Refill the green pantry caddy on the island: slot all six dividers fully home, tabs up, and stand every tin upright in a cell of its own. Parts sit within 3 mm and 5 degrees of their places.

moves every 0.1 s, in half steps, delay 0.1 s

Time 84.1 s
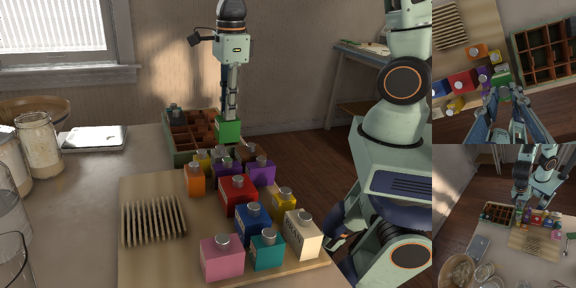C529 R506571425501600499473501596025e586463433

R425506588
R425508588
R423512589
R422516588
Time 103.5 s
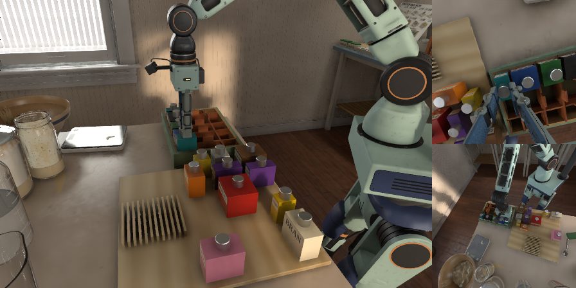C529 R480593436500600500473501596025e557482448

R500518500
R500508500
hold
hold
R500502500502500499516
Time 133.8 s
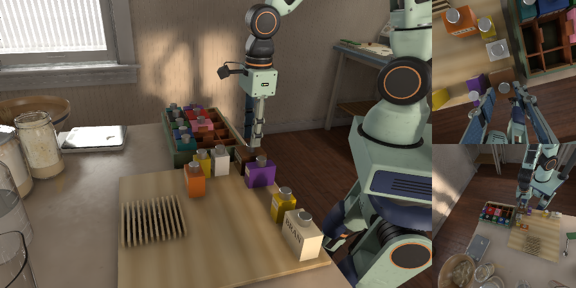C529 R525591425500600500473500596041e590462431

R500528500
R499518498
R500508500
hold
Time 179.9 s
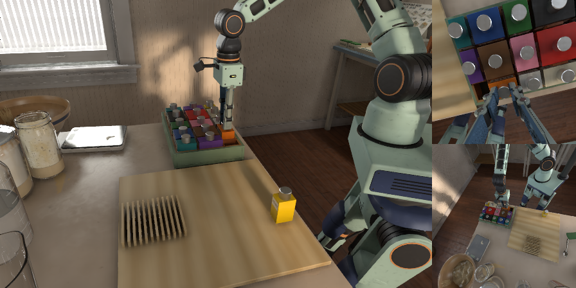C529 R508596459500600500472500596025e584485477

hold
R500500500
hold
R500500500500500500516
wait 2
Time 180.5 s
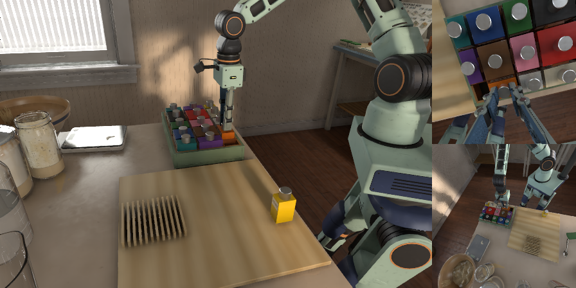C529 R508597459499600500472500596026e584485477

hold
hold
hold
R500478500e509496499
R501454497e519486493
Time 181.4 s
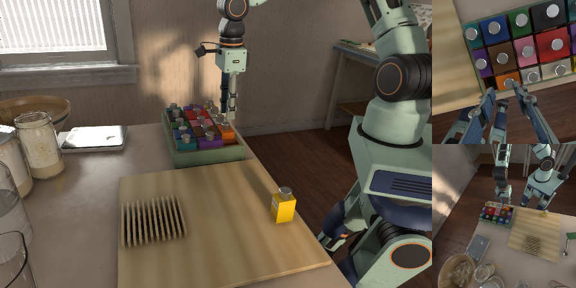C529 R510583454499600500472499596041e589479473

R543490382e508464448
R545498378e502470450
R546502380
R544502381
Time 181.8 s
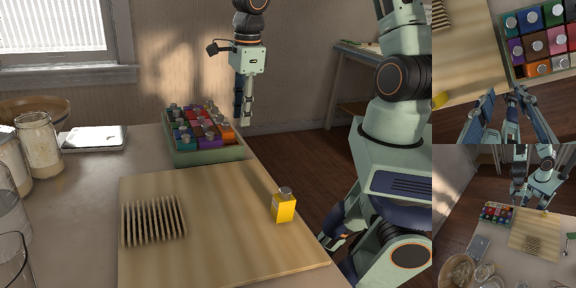C529 R519579429499600501472499596041e592471461

R543504380
R543508380
R543512380e478488448
R543518382e471492450
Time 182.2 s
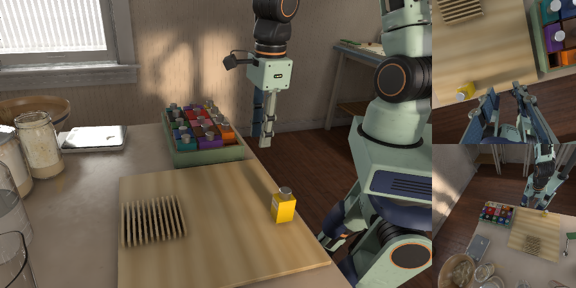C529 R529580403499600501472499596041e590466447

R540526393
R534532406
R521534438
R508530471
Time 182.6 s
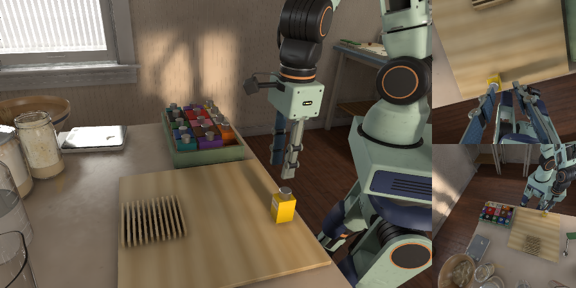C529 R537585380499600501472499596041e583464435

R502518492
R502506499497502499500
R500502500
hold
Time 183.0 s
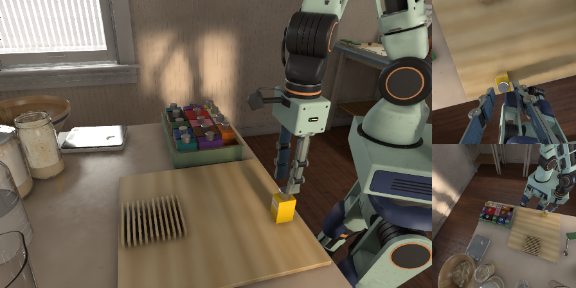C529 R538589376500600500472500596041e579466433

hold
R501512497
R501524497498498501500
R499530498
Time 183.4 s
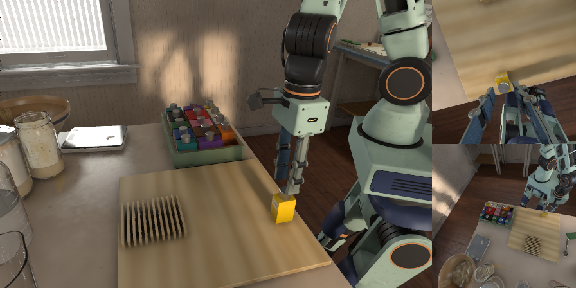C529 R538590376500600500473500596041e578466433

R500528500500500500500
R500518500
R500508500
hold
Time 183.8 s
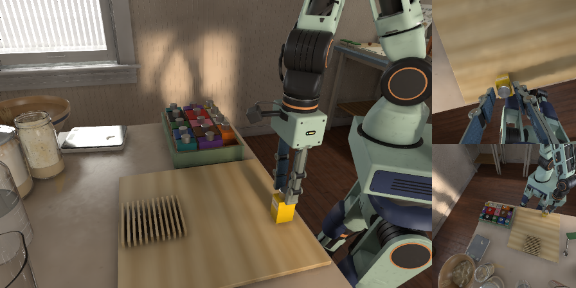C529 R538596376500600500472500596041e573468432

hold
R500500500500500500460
hold
hold
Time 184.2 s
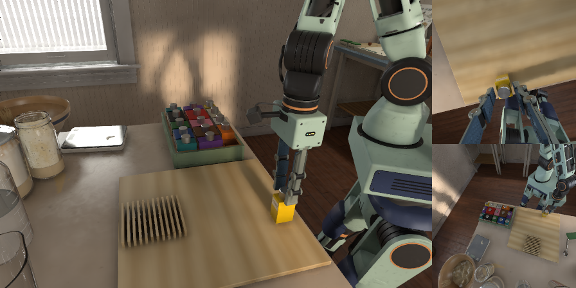C529 R538596376500600499472500596039e573468432

hold
hold
hold
hold
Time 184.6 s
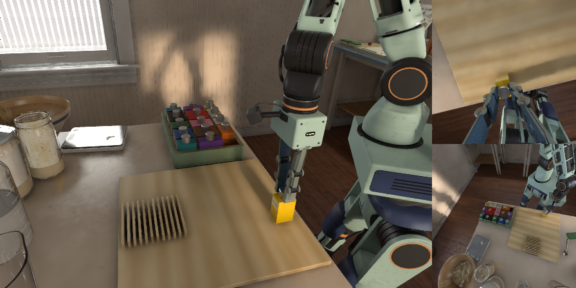C529 R538596376500600499472500596024e573468432

hold
R500478500
R498454501e535486511
R493430516e559478513
R488416531e592468493
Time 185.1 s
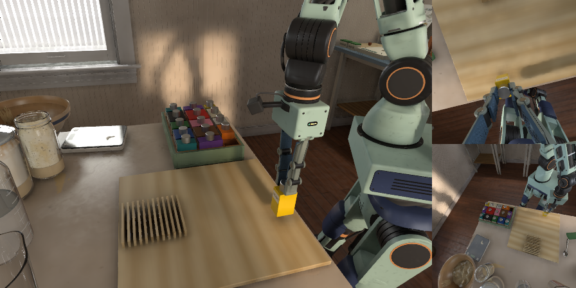C529 R538590377499600499472500596024e577466433

R483424548e598470475
R474444565
R469460580
R462468598
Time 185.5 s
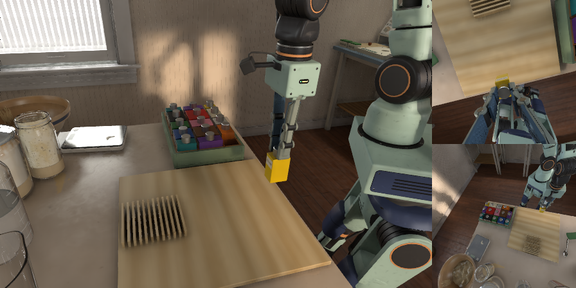C529 R534575388499600499472501596024e595461432

R460476611
R458484615
R456492616
R456496616
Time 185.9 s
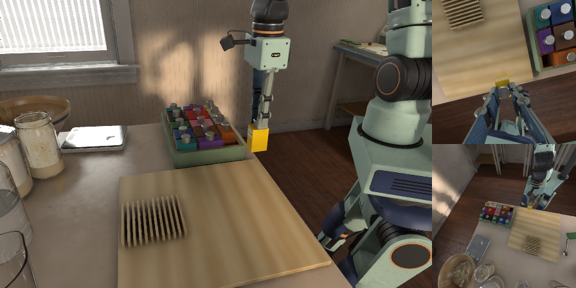C529 R525570412500600499472501596024e597463445

R454500617
R454504617e483526553
R457514611e480530555
R470542577e473528545
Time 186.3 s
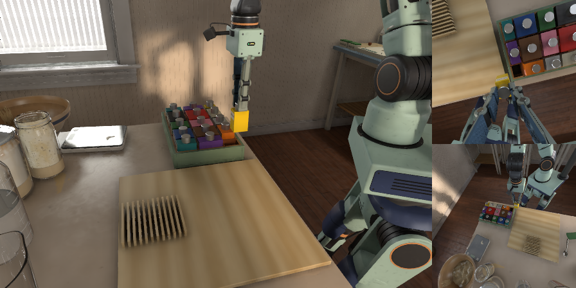C529 R515571437500600499472501596024e595468457

R483568541504500502500e469526533
R492564514
R498544504
R500520500
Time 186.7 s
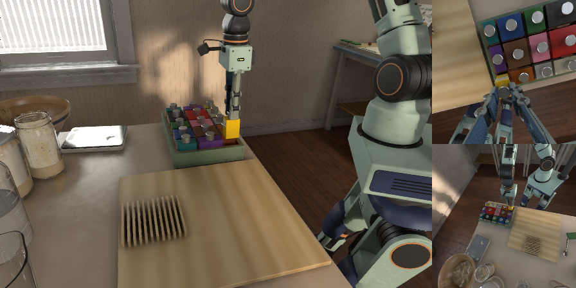C529 R512583446500600500472500596024e589474465

hold
R501500497
hold
hold
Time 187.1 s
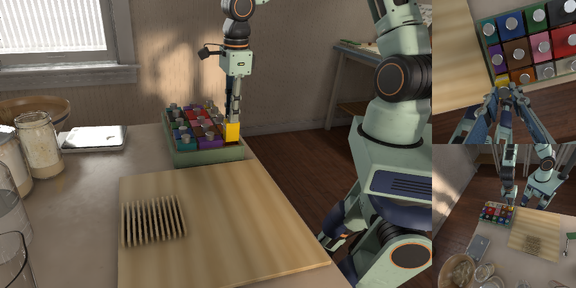C529 R512584445499600500472500596024e588475465

R500500500
R500504500
R500512500
R500522500
R500530500
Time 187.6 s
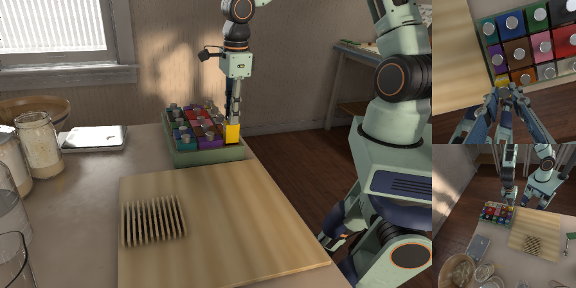C529 R512586445499600500472500596024e588475466

R500538500
R500542500
R500538500
R502526499
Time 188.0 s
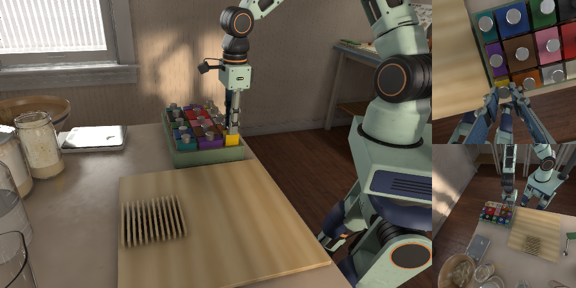C529 R512595445500600500472500596024e584477467

R500512500
hold
hold
R500502500500500500516
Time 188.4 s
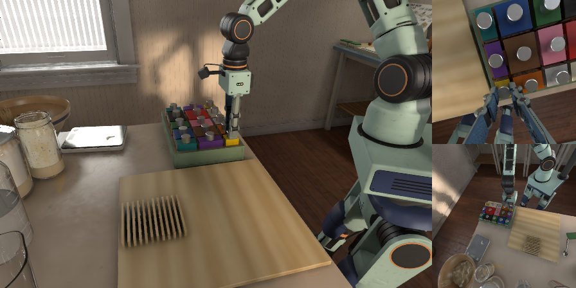C529 R512597445499600500472500596024e582479468

hold
hold
hold
hold
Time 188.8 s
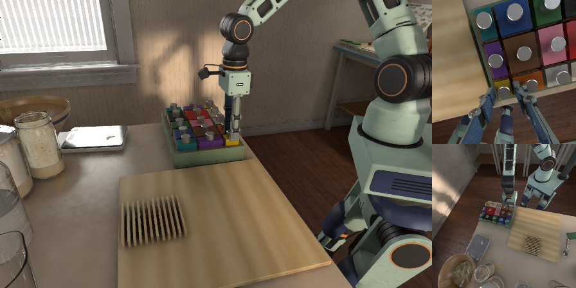C529 R512597445499600500472500596041e582479468

hold
R500490500
R500472500e513494499
R501448502
R505424504
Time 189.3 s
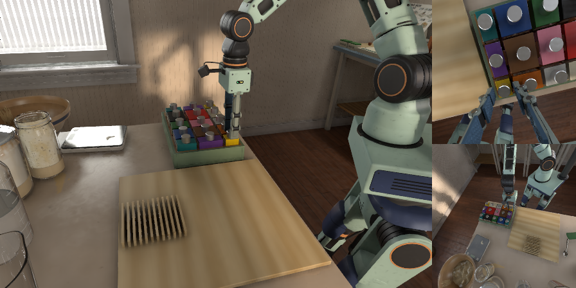C529 R512594445499600500472500596041e583478468

R514410503
R522404505e559468471
R530414510e560474475
R533430512e555478475
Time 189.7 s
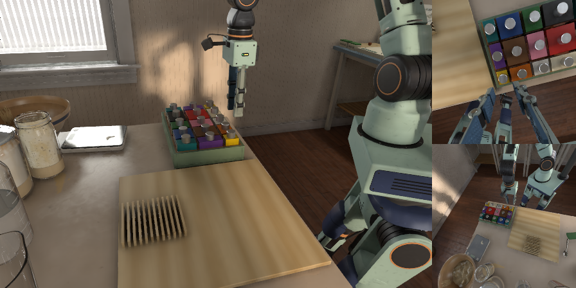C529 R515576446499600500472499596041e595471462

R531448509e544484480
R522468505
R511486503
R504496502
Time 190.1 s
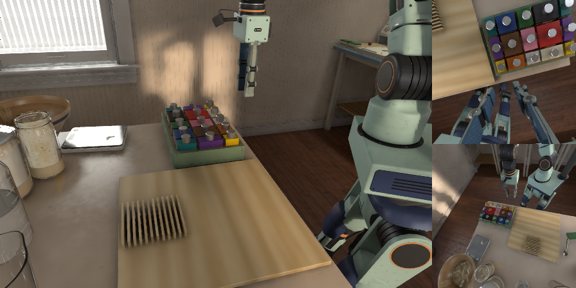C529 R521564448499600500472499596041e605467457

hold
hold
R500500500
hold
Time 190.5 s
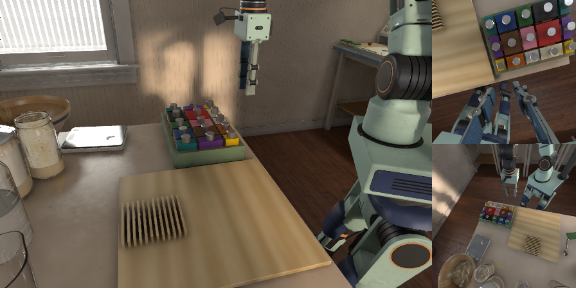C529 R521564448499600500472500596041e605467457

hold
hold
hold
hold
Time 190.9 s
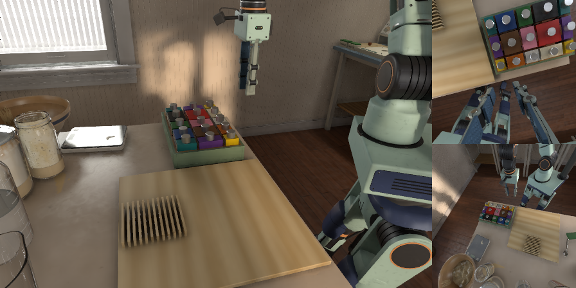C529 R522563448499600500472500596041e605467457

done
